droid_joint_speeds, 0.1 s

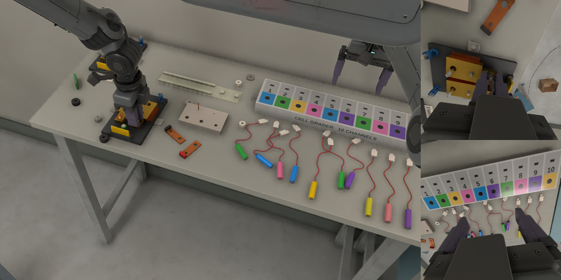R joints -9 2 -15 102 -4 -93 19, 367 -154 185, 0 0 -100, 0 -100 0, 94. L joints -11 56 -48 92 -30 -35 -3, 179 371 45, 0 0 -100, -100 -4 0, 17. Torso joints 751. Base. Camera -435 -39 819, 61 20 -77, 33 -94 2

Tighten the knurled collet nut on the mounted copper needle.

[0.00, 0.00, 0.00, 0.00, 0.00, 0.00, 0.00, 0.00, 0.35, 0.12, -0.51, 0.00, 0.09, 0.10, -1.73, 0.85, 0.000, 0.000, 0.000, 0.00]
